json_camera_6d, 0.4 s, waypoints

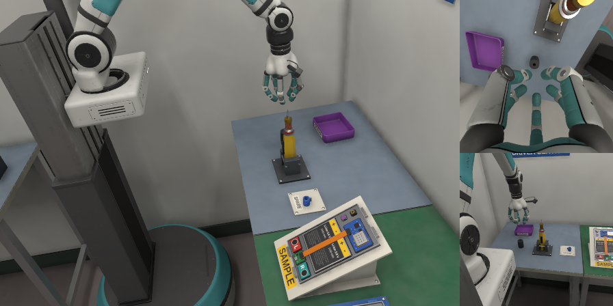R 172 -183 1167, 14 79 60, -84 -22 50, 38, tips 0 -26 147, 25 -8 147, 16 22 147, -16 22 146, -25 -8 147. Camera 776, -14 -79 -60
{"arm": {"position": [0.172, -0.183, 1.167], "rotation": [-0.524, 0.573, -0.630, -0.840, -0.222, 0.496], "gripper": 0.038, "thumb": [0.000, -0.026, 0.147], "index": [0.025, -0.008, 0.147], "middle": [0.016, 0.022, 0.147], "ring": [-0.016, 0.022, 0.146], "little": [-0.025, -0.008, 0.147]}}

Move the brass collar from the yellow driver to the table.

{"arm": {"position": [0.161, -0.199, 1.073], "rotation": [-0.600, 0.543, -0.587, -0.788, -0.275, 0.551], "gripper": 0.025, "thumb": [0.000, -0.020, 0.144], "index": [0.015, -0.005, 0.143], "middle": [0.010, 0.014, 0.143], "ring": [-0.011, 0.015, 0.142], "little": [-0.016, -0.005, 0.143]}}
